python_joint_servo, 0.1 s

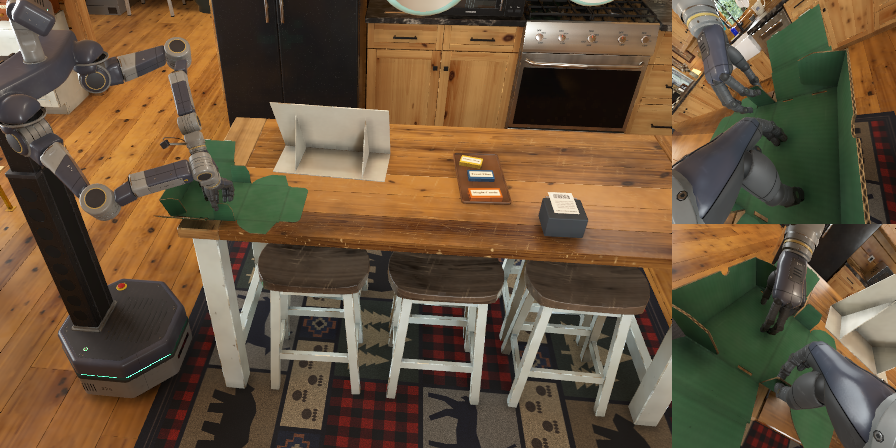R joints 25 65 -60 56 82 -86 -67, 570 -117 60, 0 -9 -100, 1 100 -9, 19, tips 17 43 123, 21 55 121, 4 99 126, -12 99 122, -25 83 109. L joints 30 91 -120 95 75 -23 20, 478 29 17, 1 0 -100, -56 83 -1, 73, tips 15 -3 124, 24 -90 125, 6 -91 125, -10 -40 66, -22 -39 60. Torso joints 656. Base. Camera 1146 -1553 1170, -10 78 -62, 99 11 -2
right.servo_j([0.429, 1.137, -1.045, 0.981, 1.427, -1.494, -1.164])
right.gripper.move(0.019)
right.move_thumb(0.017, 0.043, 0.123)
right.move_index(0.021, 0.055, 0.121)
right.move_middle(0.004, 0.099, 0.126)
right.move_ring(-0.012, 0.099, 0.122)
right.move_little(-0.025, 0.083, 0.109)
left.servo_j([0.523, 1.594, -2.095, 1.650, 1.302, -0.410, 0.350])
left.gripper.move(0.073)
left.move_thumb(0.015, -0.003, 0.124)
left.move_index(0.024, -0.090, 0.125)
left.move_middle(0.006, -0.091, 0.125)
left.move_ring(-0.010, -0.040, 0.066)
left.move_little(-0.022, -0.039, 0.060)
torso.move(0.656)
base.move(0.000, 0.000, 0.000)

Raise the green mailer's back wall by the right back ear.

right.servo_j([0.423, 1.141, -1.043, 0.968, 1.430, -1.495, -1.171])
right.gripper.move(0.004)
right.move_thumb(0.019, 0.066, 0.112)
right.move_index(0.020, 0.041, 0.113)
right.move_middle(0.004, 0.098, 0.125)
right.move_little(-0.025, 0.085, 0.109)
left.servo_j([0.515, 1.570, -2.113, 1.627, 1.308, -0.399, 0.331])
left.gripper.move(0.058)
left.move_thumb(0.015, -0.012, 0.124)
left.move_middle(0.006, -0.097, 0.126)
left.move_little(-0.021, -0.039, 0.060)
torso.move(0.655)
